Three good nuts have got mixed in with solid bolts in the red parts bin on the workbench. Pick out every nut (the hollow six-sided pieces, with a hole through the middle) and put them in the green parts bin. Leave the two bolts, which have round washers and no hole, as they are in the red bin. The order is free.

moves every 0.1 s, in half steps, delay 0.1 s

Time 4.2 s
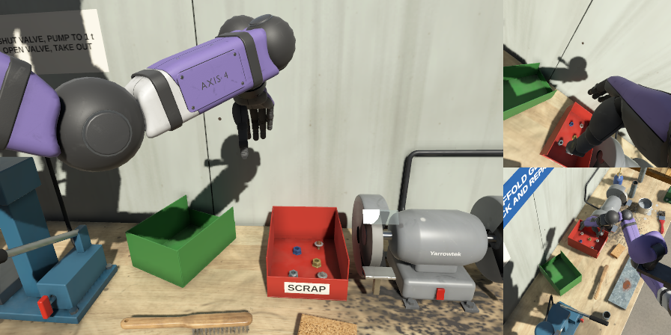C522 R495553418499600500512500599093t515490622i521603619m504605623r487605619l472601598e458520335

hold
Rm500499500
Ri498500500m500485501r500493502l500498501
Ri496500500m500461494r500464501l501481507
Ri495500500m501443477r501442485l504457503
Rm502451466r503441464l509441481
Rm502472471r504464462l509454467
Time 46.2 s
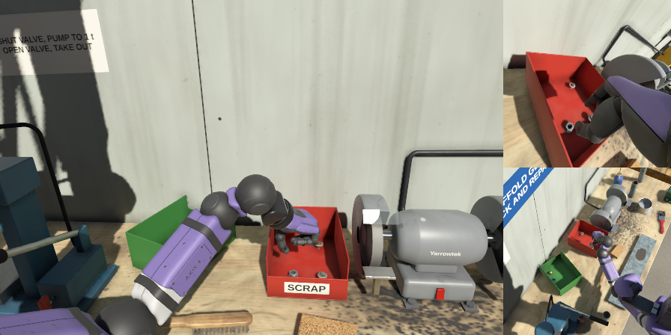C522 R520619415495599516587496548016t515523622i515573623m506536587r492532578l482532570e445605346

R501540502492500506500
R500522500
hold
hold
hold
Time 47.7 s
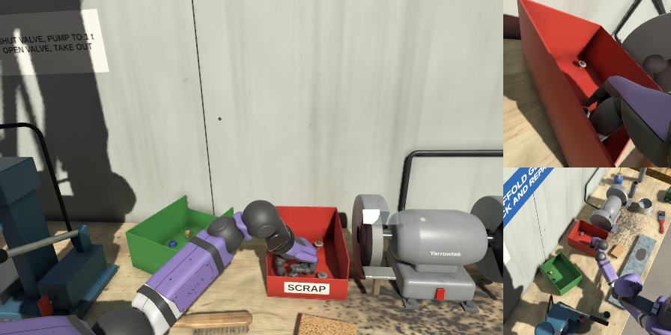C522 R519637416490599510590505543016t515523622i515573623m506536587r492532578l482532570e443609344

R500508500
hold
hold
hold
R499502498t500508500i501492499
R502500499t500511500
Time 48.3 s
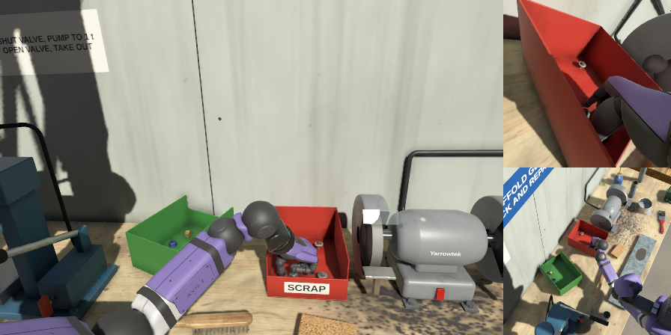C522 R519638416490599511590504543016t515523622i515571623m506536587r492532578l482532570e443609344

R502498499t500511500
Rt500504500i501493499
Rt500500499i500501500
R500500500t500505498i500497500m500499498r500499497l501500499
Rt501510496i501493499m500498496r500499496l502499496
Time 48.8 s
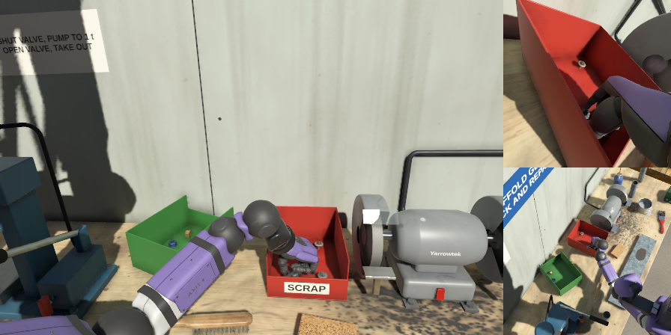C522 R519637416490599510590505543005t515531622i516565622m506536587r492532578l482532570e444609344

Rt501510497i501491498m500498496r500499496
R500492500t501511497i501487497m500498496r500499496l502499496
R502482499m500498496r500499496l501499496
R502466499m500499496r500499496l501499496
R503458497t501512496m501499496r500499496l501500496
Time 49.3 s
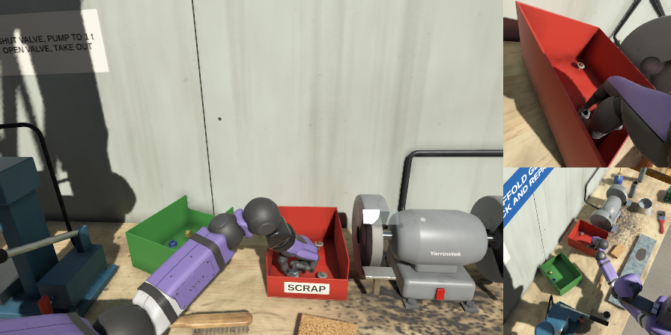C522 R519635415490599510590505543001t515533622i515564622m506533581r492530573l483530564e444608345

R503456500m501499496r500499496l501500497
R503462500m500499496r500499496l501500497
R502476499m500499496r500499496l500500498
Rm500499496r500499496
hold
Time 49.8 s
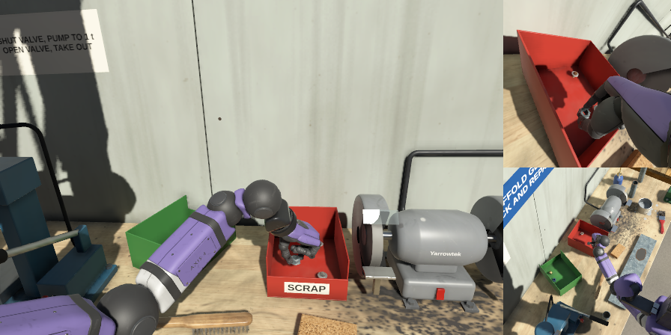C522 R520626415490599510590505543000t515533622i515564622m507532574r492528567l483530558e445601349

Rm500500497r500500497l500501499
R501496502
R500476500505500496500
R499452498509500492500
R494436500514500486500m500501499r500501498
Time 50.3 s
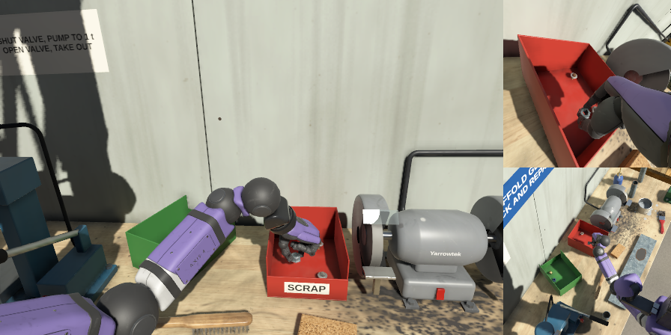C522 R520622415491599512590502543000t515533622i515564622m507532571r492528565l483531557e445600349

R488430502520498478500
R471436512522492476500
R450444524520488478500
R429458544513484484500
R416476552504482489500
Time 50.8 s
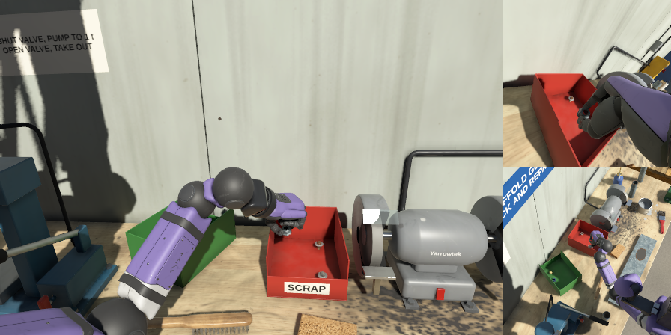C522 R513606419508595530585478547000t515533622i515564622m507533570r492529564l483531557e440607348

R411488559499478493500
R408496559495476494500
R410500557493474495500
R410500560495474494500
R410500557494474492500
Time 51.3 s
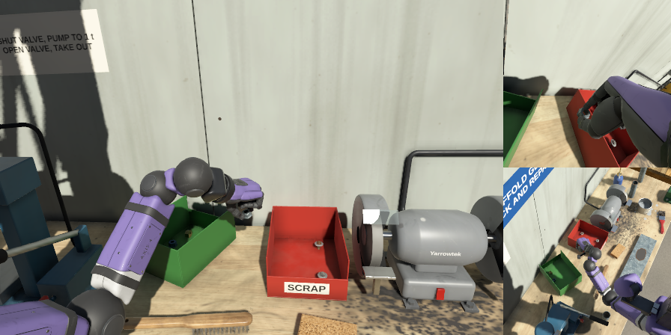C522 R488603435508595529572474565000t515533622i515564622m507533570r492529564l483531557e428608355

R409500556494472492500
R408500559495474494500
R411508556495476497500
R411518556493478498500
R419534553489482499500
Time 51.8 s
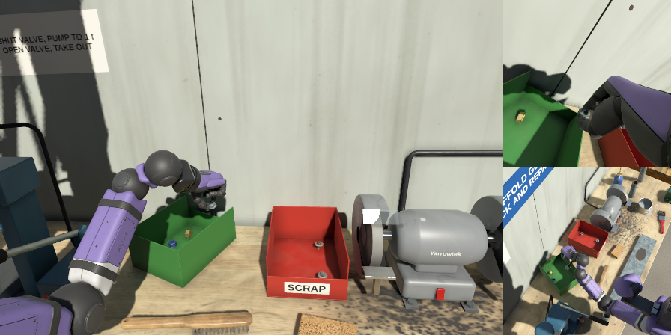C522 R464605450507596525553475581000t515533622i515564622m507533570r492529564l483531557e418608359

R437558543480486504500
R457578533472488508500
R480592520471492509500
R491592508474496509500
R498580501480500507500
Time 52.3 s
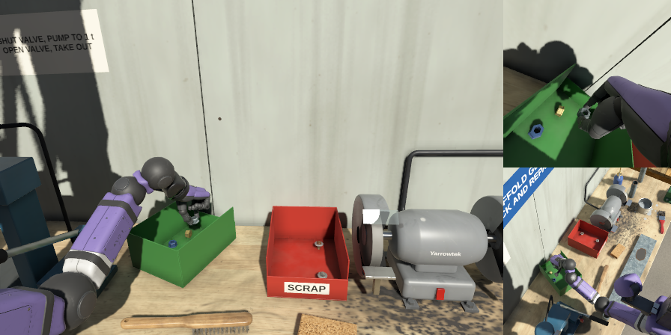C522 R451624459501600504544496590000t515533622i515564622m507533570r492529564l483531557e413605362

R503564500487500506500
R500546500t502511497
R502532499498500501500
R500514500
hold
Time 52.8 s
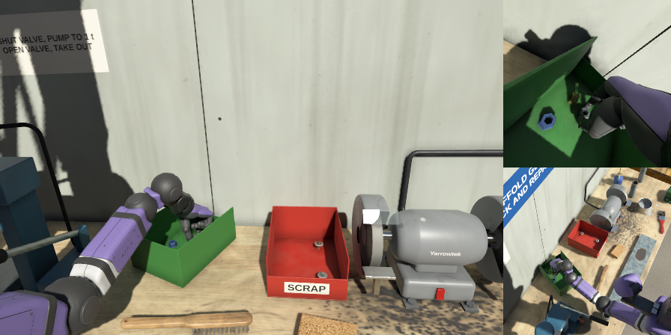C522 R451637459498600495544505590000t515533622i515564622m507533570r492529564l483531557e415606361

hold
hold
R500502500t501506498i501494499
Rt499500500i500499500r500500501
Rt500498500i500501500r500500501
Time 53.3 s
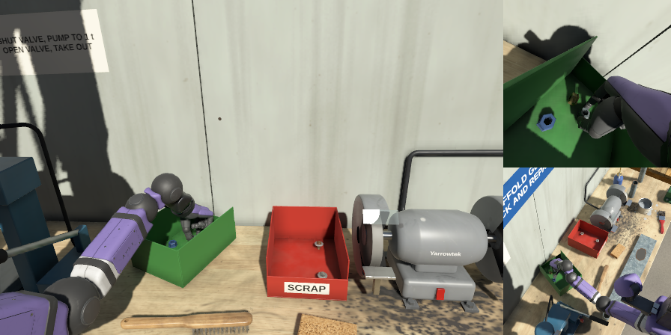C522 R451638459498600496544505590001t515532622i515564622m507533570r492529564l483531557e415606361

R500498500t500497500i500503500r500500499
R499486498t500497500i500504500r500500499
R499468498502500499500t500492500i500507500m500500503r500500503l500500502
R500444500506500498500i500505500m500501510r499500503l499501505
R500426500510500494500m500501507r499501509l500499507
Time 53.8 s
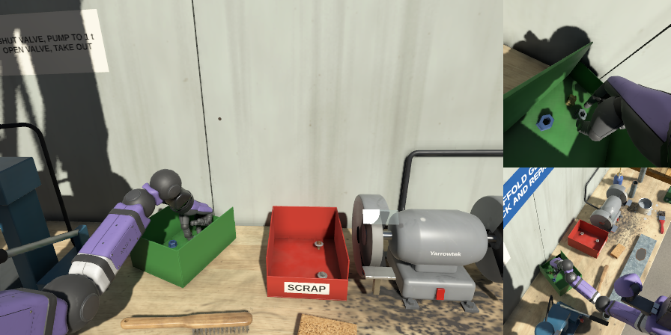C522 R451633458498600497544504590011t515525622i515570623m507533572r493529566l483531558e414605362

R499416498519500489500m499500507l500501508
R495414497530500486500m499501506l500501504
R498422494533500483500r500501503l500501502
R498428494531500484500m500501503r500501503l500501502
R497430497530500486500m500501503r500501503l500501505
